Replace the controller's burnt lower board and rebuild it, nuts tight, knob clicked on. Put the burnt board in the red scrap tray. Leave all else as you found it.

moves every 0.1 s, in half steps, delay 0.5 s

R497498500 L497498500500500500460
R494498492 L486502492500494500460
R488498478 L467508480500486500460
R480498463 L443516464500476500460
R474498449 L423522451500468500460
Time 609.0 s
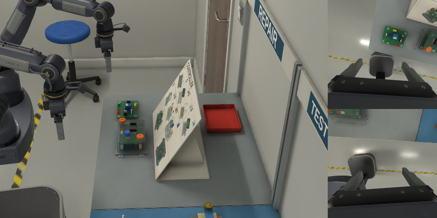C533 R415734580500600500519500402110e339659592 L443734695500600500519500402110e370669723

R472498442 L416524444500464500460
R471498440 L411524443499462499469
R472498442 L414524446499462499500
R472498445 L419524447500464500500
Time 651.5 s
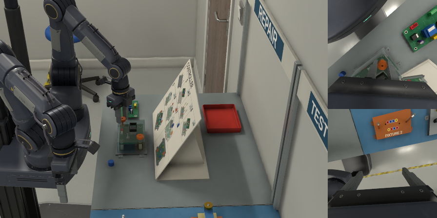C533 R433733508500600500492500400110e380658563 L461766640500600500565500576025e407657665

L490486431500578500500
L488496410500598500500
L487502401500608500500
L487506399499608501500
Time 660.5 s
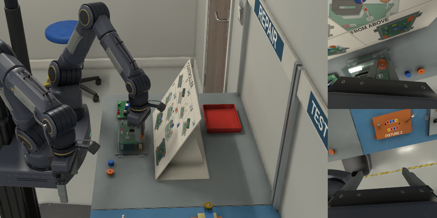C533 R433733508500600500492500400110e380658563 L479769613500600500486500401024e436666663

L497500503500382500500
L497500503500382500500
L497500503500384500500
L497500503500384500500
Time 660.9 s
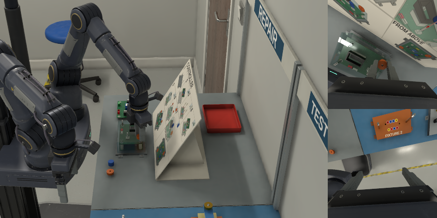C533 R433733508500600500492500400110e380658563 L479768613500600500567500426024e430666656

L497500503500382500500
L499500501500386500500
L499500501500416500500e473518461
L499500501500448500510e474520463
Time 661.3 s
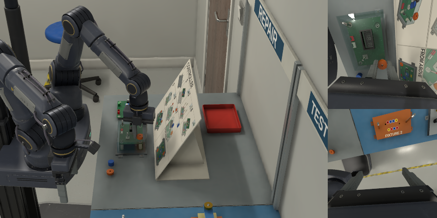C533 R433733508500600500492500400110e380658563 L479768613500600500600500504024e423667648

L499500501500474500509
hold
L499498504500500500500
hold
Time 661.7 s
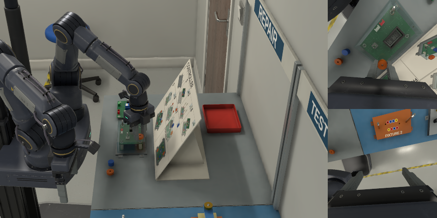C533 R433733508500600500492500400110e380658563 L479768613500600500568500573024e417670640

hold
L499500501
hold
hold
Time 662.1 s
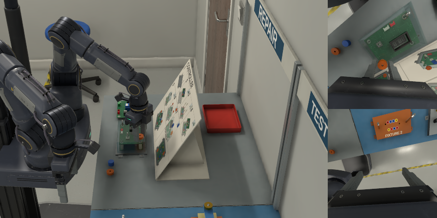C533 R433733508500600500492500400110e380658563 L479768613500600500559500581033e415671638

L499498501
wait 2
L499498501500548500500
L499498501500598500500
L499498501500616500500
L497500503500620500500e527486536
L499498501499616499500
L499498501500616500500
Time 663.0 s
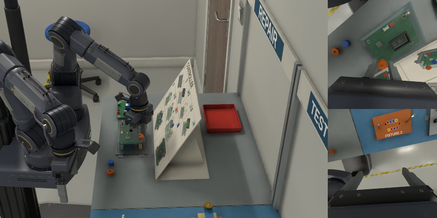C533 R433733508500600500492500400110e380658563 L479768613500600500570500572033e416671639

L497498503500616500500
L499500501500618500500
L499498501500616500500
L499498501500618500500
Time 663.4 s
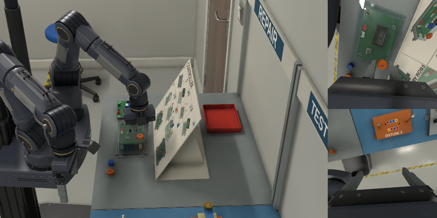C533 R433733508500600500492500400110e380658563 L479769614500600500600500503033e422667647

L497498503500616500500
L497500503500618500500
L499498501500616500500
L499498501500618500500
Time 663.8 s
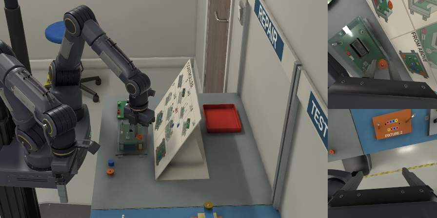C533 R433733508500600500492500400110e380658563 L479769613500600500566500425033e429666655

L499498501500616500500
L497500503500616500500
L499500501500618500500
L499498501500618500500
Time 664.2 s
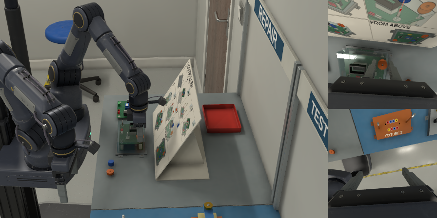C533 R433733508500600500492500400110e380658563 L479768613500600500485500401033e436666662

L499498501500616500500
L497498503500620500500e522510520
L497500503499618499500
L497500503499616499500
